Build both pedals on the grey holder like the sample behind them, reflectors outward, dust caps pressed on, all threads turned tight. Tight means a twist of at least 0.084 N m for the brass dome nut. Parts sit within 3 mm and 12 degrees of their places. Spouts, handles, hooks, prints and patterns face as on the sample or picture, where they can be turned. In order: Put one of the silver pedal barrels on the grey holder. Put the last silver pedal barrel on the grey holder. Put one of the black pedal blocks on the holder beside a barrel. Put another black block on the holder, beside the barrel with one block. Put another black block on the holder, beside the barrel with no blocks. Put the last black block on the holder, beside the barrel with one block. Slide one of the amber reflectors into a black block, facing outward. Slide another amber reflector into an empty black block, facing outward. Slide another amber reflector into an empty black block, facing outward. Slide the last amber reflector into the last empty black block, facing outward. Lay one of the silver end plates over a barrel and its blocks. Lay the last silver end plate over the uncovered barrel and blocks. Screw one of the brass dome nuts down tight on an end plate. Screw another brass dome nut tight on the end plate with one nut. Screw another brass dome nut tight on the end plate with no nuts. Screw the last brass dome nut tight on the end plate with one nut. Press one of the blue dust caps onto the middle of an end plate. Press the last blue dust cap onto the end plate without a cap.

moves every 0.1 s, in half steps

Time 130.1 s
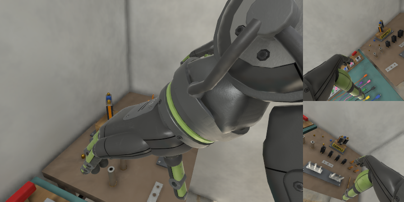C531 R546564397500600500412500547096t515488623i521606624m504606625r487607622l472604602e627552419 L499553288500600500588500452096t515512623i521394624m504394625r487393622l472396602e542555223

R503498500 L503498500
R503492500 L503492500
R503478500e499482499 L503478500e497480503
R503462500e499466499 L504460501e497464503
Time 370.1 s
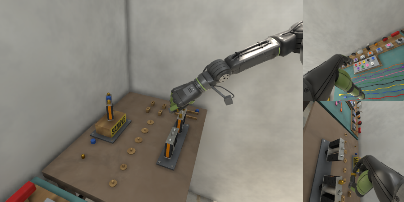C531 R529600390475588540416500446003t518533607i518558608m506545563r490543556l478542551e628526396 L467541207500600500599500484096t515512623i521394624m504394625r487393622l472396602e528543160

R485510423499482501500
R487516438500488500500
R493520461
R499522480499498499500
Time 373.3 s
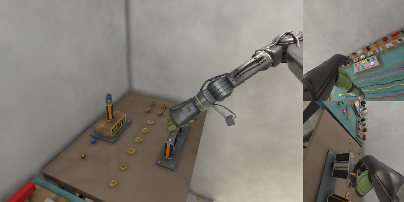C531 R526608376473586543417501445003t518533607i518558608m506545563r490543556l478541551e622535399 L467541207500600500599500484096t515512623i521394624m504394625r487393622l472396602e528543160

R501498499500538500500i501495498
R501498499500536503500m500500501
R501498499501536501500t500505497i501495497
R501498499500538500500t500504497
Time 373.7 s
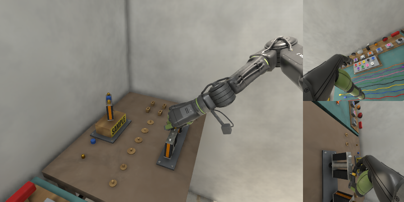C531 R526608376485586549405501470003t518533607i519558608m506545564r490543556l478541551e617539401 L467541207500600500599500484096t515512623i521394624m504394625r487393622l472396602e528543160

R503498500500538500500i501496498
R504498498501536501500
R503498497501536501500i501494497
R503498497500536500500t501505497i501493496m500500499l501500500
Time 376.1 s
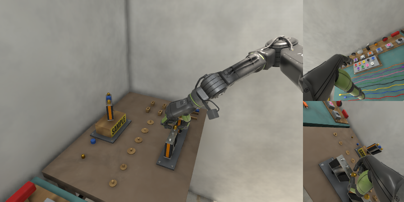C531 R527609376501599516400500503009t517530606i518564608m506544574r490541565l478539559e617539401 L467541207500600500599500484096t515512623i521394624m504394625r487393622l472396602e528543160

R501500499466500504500r500499501
R501498482479500502500
R503498467493500502500
R514498483
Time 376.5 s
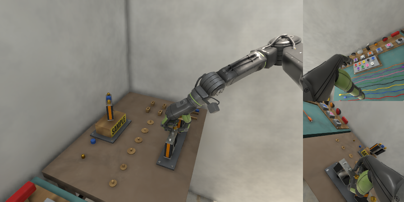C531 R527609371499600500400499503009t517530606i518564608m506544574r490540566l478539560e619538400 L467541207500600500599500484096t515512623i521394624m504394625r487393622l472396602e528543160

R524498515
R518498539
R501498548
R484500537
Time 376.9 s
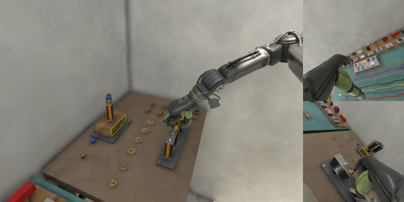C531 R529609379499600500400499503009t517530606i518565608m506544574r490540566l478539560e622534399 L467541207500600500599500484096t515512623i521394624m504394625r487393622l472396602e528543160

R469500509
R471498478
R482496458
R504496452
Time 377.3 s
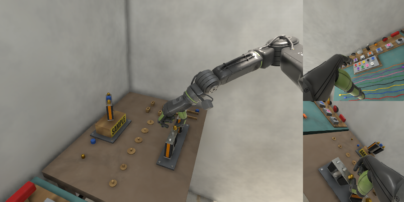C531 R524609376500600501400500504010t510529607i518564608m506544574r490540566l478539560e618538400 L467540208500600500599500484096t515512623i521394624m504394625r487393622l472396602e528543160

R521496451
R530496474t508501499
R530498512t504500499
R518498539t501500500e524484492
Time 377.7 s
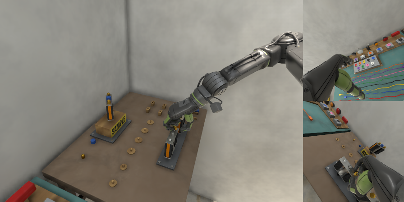C531 R529609373499600500400499503010t518529606i518565608m506544574r490540566l478539560e621536400 L467541207500600500599500484096t515512623i521394624m504394625r487393622l472396602e529543160

R500498550e511498497
R484500543t499500500
R473500513
R473498480
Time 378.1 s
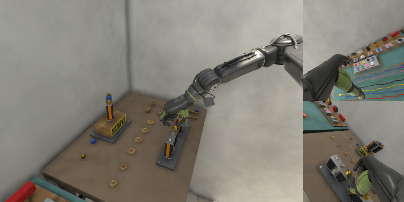C531 R525610379500600500400500503010t518529606i518564608m506544574r490540566l478539560e620537400 L467540208500600500599500484096t515512623i521394624m504394625r487393622l472396602e528543160

R483496457
R504496452
R521498451t505501500
R529498472
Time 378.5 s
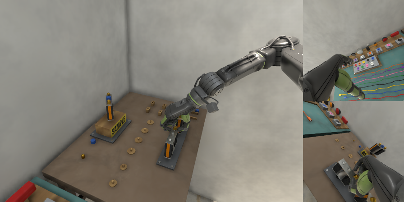C531 R526609372499600500400499503010t516528607i518564608m506544574r490540566l478539560e618539400 L467540208500600500599500484096t515512623i521394624m504394625r487393622l472396602e528543160

R530496512t503501499
R518498539t501500500
R501498548
R486500541t499500500
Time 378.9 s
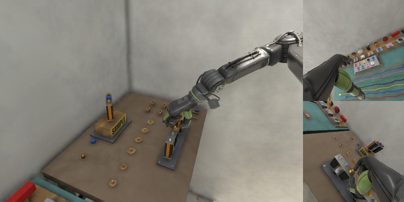C531 R529609378499600500400499503010t518529606i518565608m506544574r490540566l478539560e622535399 L467541207500600500599500484096t515512623i521394624m504394625r487393622l472396602e529543160

R472500515
R473498480
R483496457
R504496452
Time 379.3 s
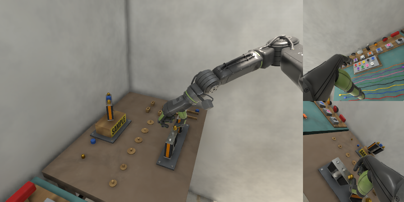C531 R524609376500600501400500504010t510529607i518564608m506544574r490540566l478539560e618539400 L467540208500600500599500484096t515512623i521394624m504394625r487393622l472396602e528543160

R521498451t506501500
R529498472t508502499
R530498512t503501499
R518498539
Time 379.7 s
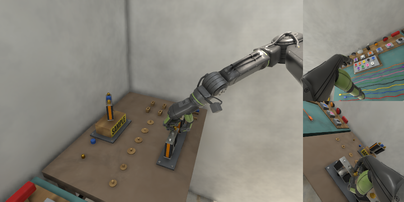C531 R529609373499600500400499503010t518530606i518565608m506544574r490540566l478539560e621536400 L467541207500600500599500484096t515512623i521394624m504394625r487393622l472396602e529543160

R501498551t500499500
R484500543t499500500
R472498512
R473498480
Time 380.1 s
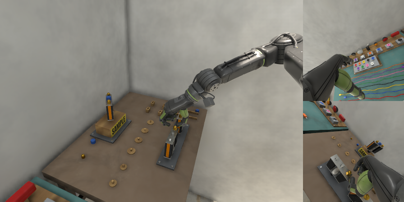C531 R526610380499600500400499503010t517529606i518564608m506544574r490540566l478539560e620536400 L467540208500600500599500484096t515512623i521394624m504394625r487393622l472396602e528543160

R483496457
R504496452
R521498451t506501500
R530498471t510501500
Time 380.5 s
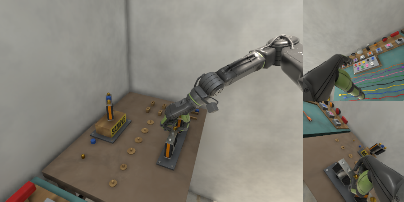C531 R526610373499600499400499503010t515529607i518564608m506544574r490540566l478539560e618538400 L467540208500600500599500484096t515512623i521394624m504394625r487393622l472396602e528543160

R531496510
R518496539t501500500
R500498550t499500500
R483500544
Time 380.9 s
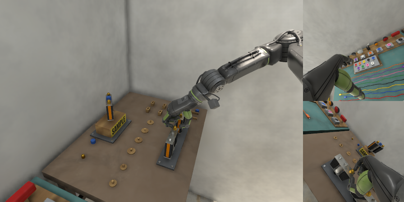C531 R528609377500600500400500503010t519529606i518566608m506544574r490540566l478539560e622534399 L467541206500600500599500484096t515512623i521394624m504394625r487393622l472396602e529543160

R472500515
R474498481
R482496458
R491496466
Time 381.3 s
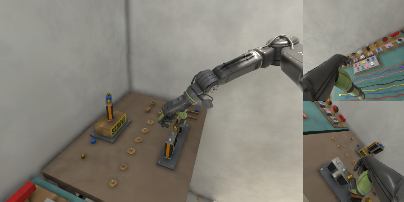C531 R524609377500600501400500504010t513529607i518564608m506544574r490540566l478539560e618538400 L467540208500600500599500484096t515512623i521394624m504394625r487393622l472396602e528543160

R495496476499500501500
hold
R495498482t509501499
R498498479
